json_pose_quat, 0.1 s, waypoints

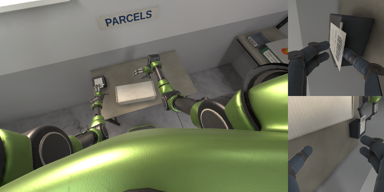R 598 -67 992, 5 74 -67, 2 67 74, 88, tips 0 -53 146, 12 52 147, -12 52 147. L 619 328 884, 96 10 -26, -25 -2 -97, 21, tips 0 19 145, 12 -20 146, -12 -19 146. Base. Head -12 69. Camera 89 -11 1814, 35 -7 -93, -20 -98 0
{"right": {"position": [0.598, -0.067, 0.992], "rotation": [0.020, 0.017, 0.914, 0.405], "gripper": 0.088, "thumb": [0.000, -0.053, 0.146], "index": [0.012, 0.052, 0.147], "middle": [-0.012, 0.052, 0.147]}, "left": {"position": [0.619, 0.328, 0.884], "rotation": [0.453, -0.587, 0.532, -0.409], "gripper": 0.021, "thumb": [0.000, 0.019, 0.145], "index": [0.012, -0.020, 0.146], "middle": [-0.012, -0.019, 0.146]}, "base": [0.000, 0.000, 0.000], "head": [-0.201, 1.200]}

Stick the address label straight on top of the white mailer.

{"right": {"position": [0.598, -0.067, 0.991], "gripper": 0.087, "index": [0.012, 0.051, 0.147]}, "left": {"position": [0.619, 0.329, 0.884], "gripper": 0.017, "thumb": [0.000, 0.015, 0.145], "index": [0.012, -0.016, 0.146], "middle": [-0.012, -0.017, 0.146]}, "base": [0.001, 0.000, 0.000], "head": [-0.214, 1.193]}
